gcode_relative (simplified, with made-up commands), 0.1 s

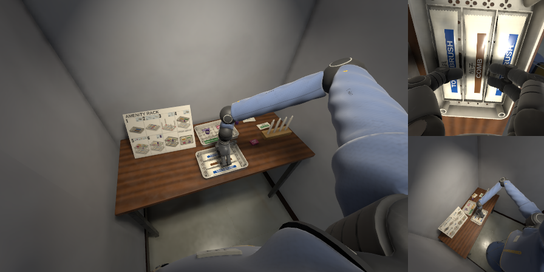R 656 -286 33, 2 1 -100, -100 -4 -2, 50, tips 0 -37 160, 15 35 161, -15 35 161. Base. Head -15 47. Camera 135 -29 865, 66 -18 -73, -27 -96 0

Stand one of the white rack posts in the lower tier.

G91 G1 X-0.7 Y-0.2 Z11.7 A0.0 B-0.1 C1.0 S49.9
